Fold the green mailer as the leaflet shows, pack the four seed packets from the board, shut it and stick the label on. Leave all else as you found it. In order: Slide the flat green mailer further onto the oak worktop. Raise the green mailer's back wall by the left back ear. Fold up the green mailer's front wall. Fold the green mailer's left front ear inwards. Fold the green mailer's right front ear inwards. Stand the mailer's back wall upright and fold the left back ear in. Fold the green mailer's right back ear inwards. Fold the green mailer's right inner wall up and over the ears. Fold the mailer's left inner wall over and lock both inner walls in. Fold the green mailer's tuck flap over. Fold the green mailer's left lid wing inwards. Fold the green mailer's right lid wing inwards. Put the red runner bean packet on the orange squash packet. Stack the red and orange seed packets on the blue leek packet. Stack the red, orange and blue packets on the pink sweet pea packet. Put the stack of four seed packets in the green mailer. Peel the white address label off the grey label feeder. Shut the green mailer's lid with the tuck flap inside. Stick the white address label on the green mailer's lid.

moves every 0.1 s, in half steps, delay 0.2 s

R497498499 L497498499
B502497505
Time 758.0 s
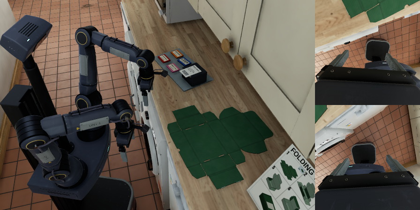C544 R460748438500600500482500402110e392676402 L480747518500600500482500402110e410676552

B507490517
R499500498 B515481534
B522473549
B527468560
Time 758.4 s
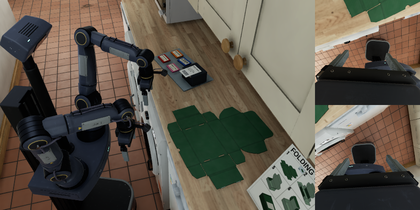C544 R463747438500600500485500401110e394676401 L480747519500600500485500401110e410676551

B530464568
B532462571
B531463569
B527467562
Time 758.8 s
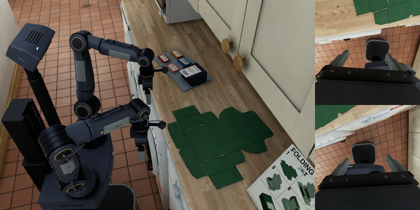C544 R478748438500600500503500400110e415676391 L480747521500600500503500400110e406676541

B522473550
B516480536
B508489519
L496500502
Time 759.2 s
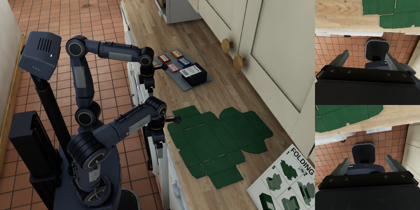C544 R492748441500600500520500402110e440676384 L481747523500600500520500402110e403676530

hold
hold
hold
hold
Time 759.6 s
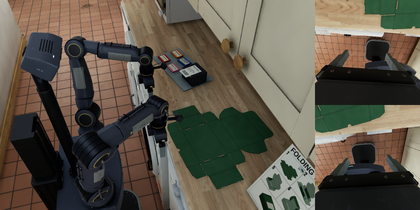C544 R493747442500600500521500402110e444675383 L480747524500600500522500402110e403676528

hold
hold
R497502499 L497502499
R499512498e500514500 L499512498e502514499
R499528498e500530500 L499528498e502530499
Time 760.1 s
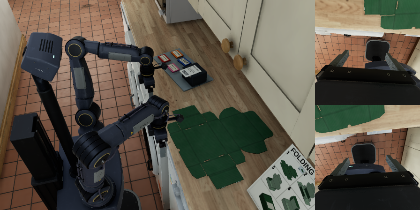C544 R494748442500600500521500402110e444676383 L481747524500600500522500402110e403676528

R497538499e500542500 L497538499e500542500
R497536499e500538500 L497534499e498538501
R497522499e500526500 L497522499e500526500
hold
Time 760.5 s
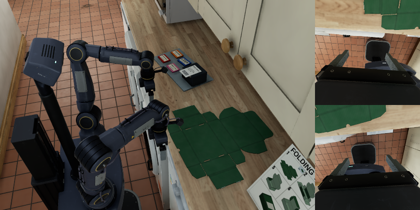C544 R494754442500600500521500402110e444681383 L481753524500600500522500402110e404681528

hold
hold
hold
R544512497503498492460 L537512505503498492460
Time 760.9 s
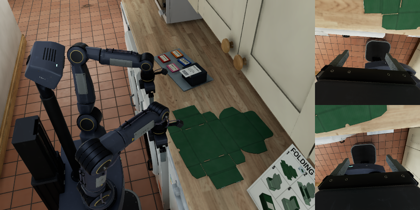C544 R494756442500600500521500402110e444684383 L481755524500600500522500402110e403685528

R590522495504496486460 L576526512505496484460
R614528494505496484460 L601534515506496481460
R612526493504496482500 L599532516505496479500
R607526493505496479500 L594528516506494477460
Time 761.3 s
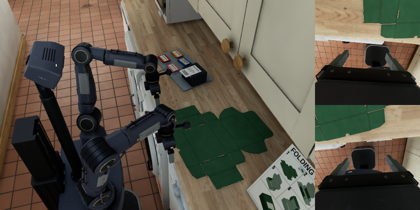C544 R506759442505600502523500403110e448684385 L491759526506600502523501403110e408685528

R607526493505496479460 L594528516506494477460
R609526492506496481460 L595530513507496478460
R613526492506496481460 L599530516507496478460
R612524493506496481460 L598530514507494478460
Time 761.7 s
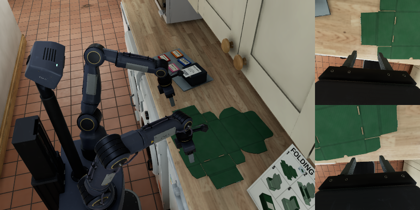C544 R529765440518598505526500403063e457687389 L511765529521598506527501404055e422686528

R610524494506496481460 L597528517507494478466
R610524494505496479500 L596528515506496477500
R610524494505496479500 L596528515506496477500
R610524494506496481500 L596528515505496479500
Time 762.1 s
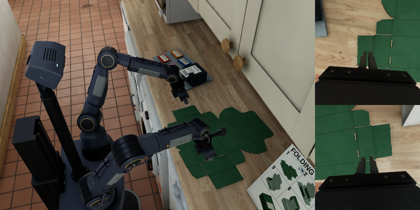C544 R552770439530595510529501404005e469692393 L532772532534593512530501405000e436691527

R610524494506496481500 L589524514506496481500
R610524494506496481500 L557516510504496486500
R602522496504496482500
R563512496502496487500
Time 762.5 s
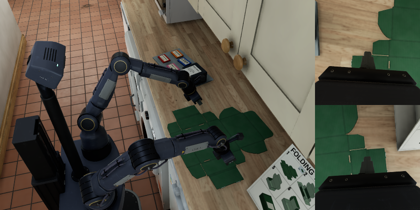C544 R576776438541590514532501405000e481701396 L551778536546588516533500406000e449698525

R524502499
hold
hold
hold
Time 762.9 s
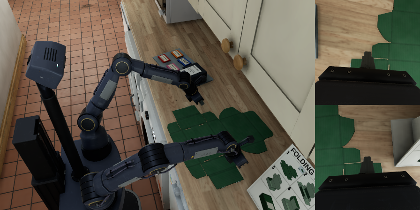C544 R587778438547587517534500406000e489709398 L552778536547587517534500406000e451699524

hold
L497498499
R496496500
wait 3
R508534507 L506534506
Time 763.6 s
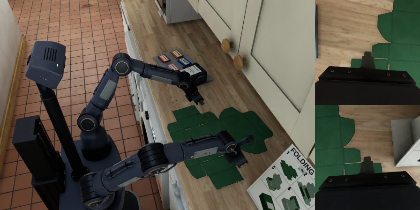C544 R587778438547587517534500406000e489709398 L552778536547587517534500406000e451699524

R516568514 L511566512
R515574510 L510574511500498500500
R505550504 L502550504
R497524499 L495524498
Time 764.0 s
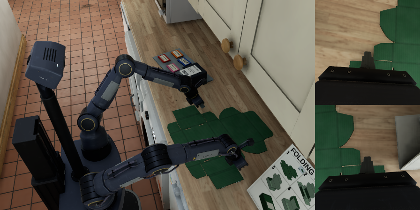C544 R589787440546587517534500406000e492712399 L554787537547587517534500406000e454701525

hold
L497504499
hold
R495504498 L495504498
R480502492 L483502493
R464500487 L467500486
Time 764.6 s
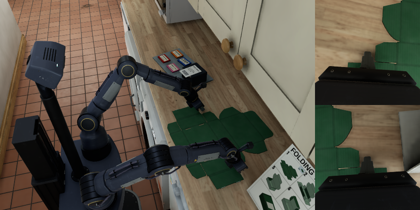C544 R589791440547586517534500406000e494715400 L554791538547586517535500406000e457703524

R441500479501502502500 L451500481498504501500
R425500474499506503500 L445500482500506500500
R420500472499508503500 L446500483501508502500
R424500477499508503500 L453498484501508502500
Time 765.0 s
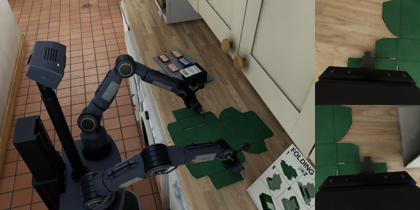C544 R584791438548586517533500406000e490710398 L549791536548586517534500406000e453700524

R428500479500508500500 L455500488499508503500
R427500482500506500500 L455500488498508501500
R424500481500506500500 L453500489500508500500
R426500480499508503500 L453498489500508500500
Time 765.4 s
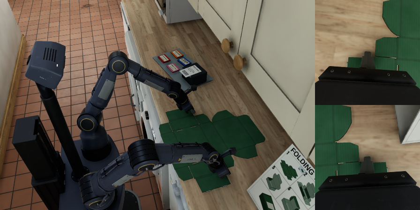C544 R569791433549586514528500404000e479700396 L539791532548587514528500404000e446695524

R427500482499508503500 L451500488500506500500
R433500485 L449500489500504500500
R450500490500502500500 L459500490
R465500494 L469500494
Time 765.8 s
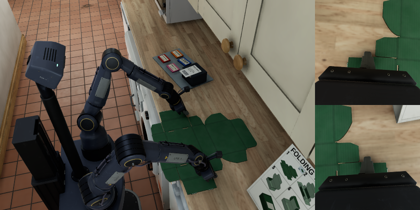C544 R554791429549586512523500403000e469692395 L530791530549587512523500403000e439692525

R483500498 L485500497
hold
L497500499
hold
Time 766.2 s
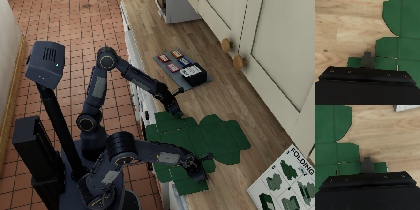C544 R546791427550586511522500402000e464689394 L524791529549586511522500403000e435689524

R496496500 L500494500
R487472509501500497500 L511468503497492504500
R476450524502500495540e463484490 L520442508491478509500
R451452540502500490540e449476502 L513446507483454520500
R428472552503500485540e440474523 L498468505477434530540e537514489
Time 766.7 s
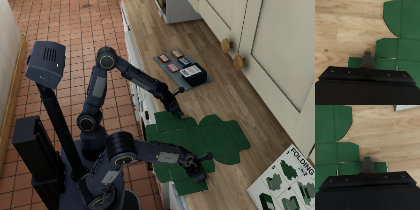C544 R545790428550586511522500402000e462689394 L524789529548587512524500403000e434689524

R418482559504500482540 L491482505474422536540
R416484560504500482540 L488484504472420537540
R416484560505500484540 L488482499472420537540
R414484559505500484540 L490480498473420539540
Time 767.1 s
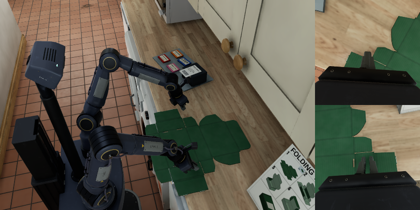C544 R532782438558580513522500402018e449683397 L525781530524596513563495423000e440691523

R415486558503500485537e448492521 L490480498475420538540
R416490560503500485500e459496521 L491480496474420536538
R422502566 L494482492474420536500
R426514571 L500486491472422537500
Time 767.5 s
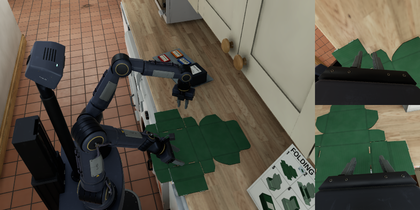C544 R515779450567573515522500402075e436680403 L524777530493600498595506471036e452699521

R427524572 L508496489472420537500
R427526572500500500500 L516504487472420537500
R429524571 L518506483474420536500
R434524567 L520506483474420536500
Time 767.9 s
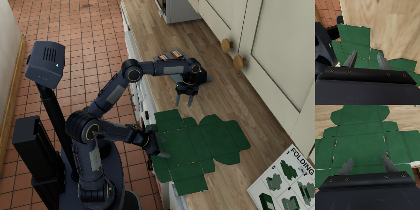C544 R499781464570570516522500402084e430681413 L524774528476592469592532524060e463710525

R456528541 L523504483472420537500
R482534517 L527506486471420536500
R500536500 L525516487474426532500
R501536497 L521524489480438526500
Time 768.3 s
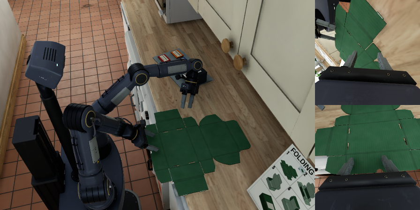C544 R487787477570569516522500402084e424683426 L529776525480577440555560558060e468720532

R501536497 L512516493489462517500
R501534497 L505504497
R501522497
hold
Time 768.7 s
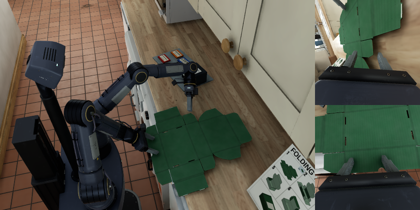C544 R487795477570570516522500402084e422687435 L534780524496565424514576563060e467722537

hold
hold
hold
hold
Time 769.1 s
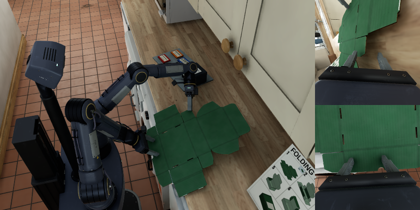C544 R487798477570570516522500402084e421688438 L534780524497564424514576564060e467722537

R501500497 L497498495
hold
hold
hold
L501496472492502497500
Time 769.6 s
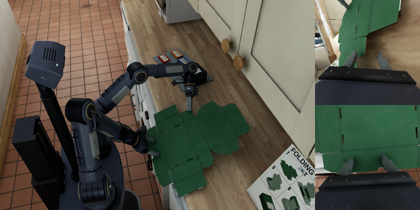C544 R487798477570570516522500402084e422688438 L534780523497565424514576564060e467722536

L506494447485504497500
L507494433480506497500
L507494440482506496460
L502498461487504498460
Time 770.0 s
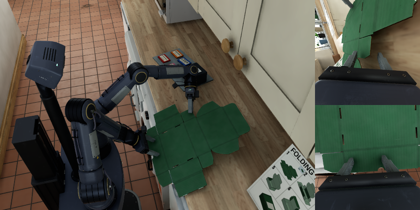C544 R487798477570570516522500402084e422688438 L535779517496559419516580558060e467722536

L500498482495502498460
L498498496
L497498499500500500460
L497498499500500500466
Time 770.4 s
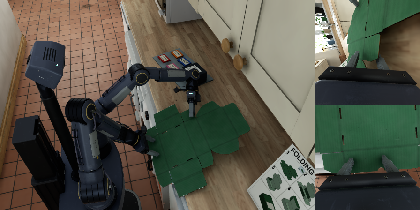C544 R487798477570570516522500402084e422688438 L536779510495553415519584551041e468723535

hold
hold
hold
hold
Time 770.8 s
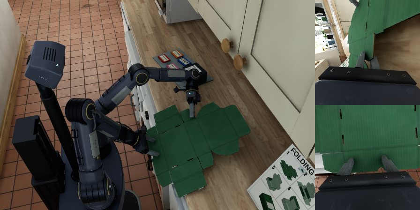C544 R487798477570570516522500402084e422688438 L535779510495553415519584551008e468723535

hold
L498496496
L497492495
L495488491
L497488490
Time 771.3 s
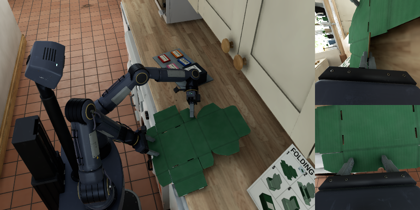C544 R487797477570570516522500402084e422688438 L535778510495552415519584550002e468723535

hold
R499492498 L497496495502500499500
R498460501 L499502498503500492500
R504428503 L501508497504500482500
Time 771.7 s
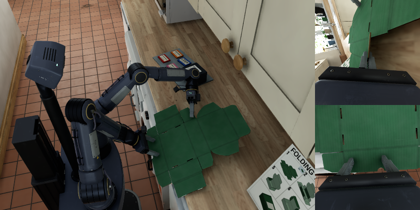C544 R487798477570570516522500402084e422688438 L535776509495553415519584551002e467721534

R530430509503500496500 L501512497506500477500
R559454518501500493500 L499514498507500474500
R581472525502500490500 L500516500507500474500
R588482526502500490500 L498518501507498474500
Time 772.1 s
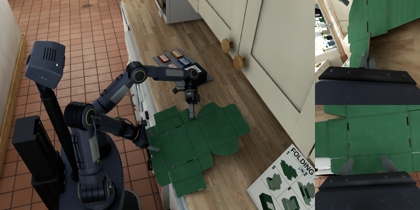C544 R490787478570569516522501402084e425684428 L535778509500555416527581553002e465719535

R589502523e530522552 L496516497507498474500
R579524517503500496500e528530562 L494514497507500471500
R549540511 L488502495508502460500
R515544503 L481490494510504445500
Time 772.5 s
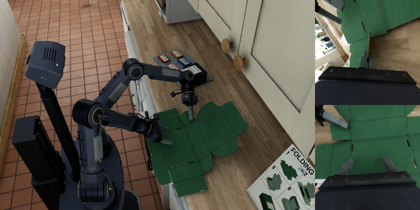C544 R507784484574565516522500402084e431686434 L535781509510557418540573556002e461714536

R497528499 L474482493511508431500
L469482492511512422500
L467486493513518421500
L466490491515520422500
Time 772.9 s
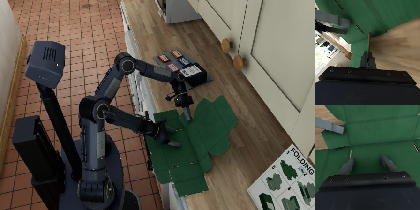C544 R514790486575563517522500402084e433691443 L532781508529555421564550558002e451706539

L466496491518526423500
L466500491522534425500
L467504493525538428500
L469506492531540430500
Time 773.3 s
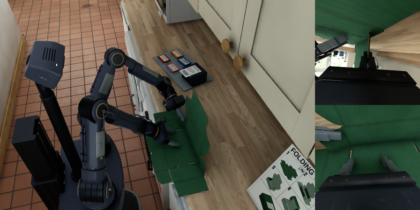C544 R514790486576563517522500402084e433691444 L525779507546540421586500551002e440703546

L469514494534540432500
L474516493537536437500
L484508495525520462500
L494502497510508485500
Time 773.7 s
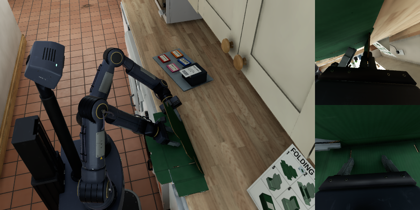C544 R514790486576563517522500402084e433691444 L519781505543533416583449522002e438707551

hold
hold
hold
L509490500484484529500
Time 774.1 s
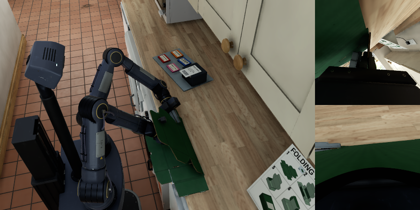C544 R514790486576563517522500402084e432692444 L517782505541535416574434508002e437707552

L522482502468468560500
L530482505465460575500
L531486504469456578500
L534492505475456581500
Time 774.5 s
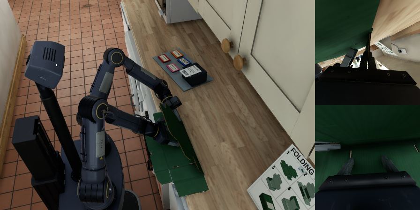C544 R514790486576563517522500402084e432692444 L520780506542534416587458527002e438707551

L537496505483464584500
L539502505487472586500
R495514496498500505500 L537506505489480583540
R498514496496500518500e545490474 L530508505492492561540
